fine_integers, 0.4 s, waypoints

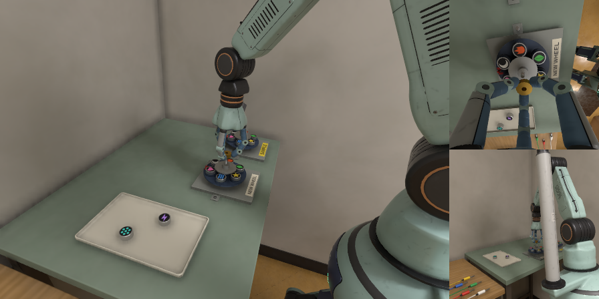R 410 -84 111, 0 0 -100, -89 45 0, 21, tips 0 -18 146, 16 9 146, -17 9 146. Base. Camera 171 424 456, 38 -77 -51, -88 -47 7
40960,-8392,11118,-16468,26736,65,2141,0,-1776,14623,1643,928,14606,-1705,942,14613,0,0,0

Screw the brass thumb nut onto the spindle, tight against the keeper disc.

41391,-9062,10774,-16804,26467,-29,700,0,-664,14118,185,97,13830,-196,138,13817,-3,1,0
